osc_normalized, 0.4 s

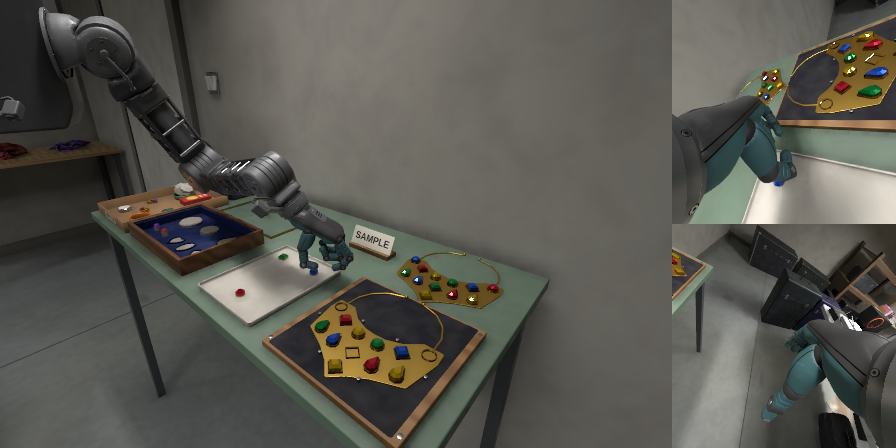R 383 70 203, 0 0 -100, 100 0 0, 96, tips 15 -12 123, 21 106 124, 4 106 125, -13 107 122. L 394 566 34, -1 0 -100, -52 -86 0, 14, tips 17 -26 106, 18 -68 107, 7 -43 74, -10 -40 66. Base. Camera 948 322 394, -83 40 -39, 44 90 -2

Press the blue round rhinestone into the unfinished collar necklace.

[0.000, 0.000, 0.000, 0.000, 0.000, 0.000, -1.00, 0.000, 0.000, 0.000, 0.000, 0.000, 0.000, 0.000, 0.000, 0.000, 0.000, 0.000, 0.000, -0.265, -0.016, -0.077, 0.001, -0.006, -0.038, 0.71, 0.000, 0.000, 0.000, 0.000, 0.000, 0.000, 0.000, 0.000, 0.000, 0.000, 0.000, 0.000, 0.000, 0.000, 0.000]
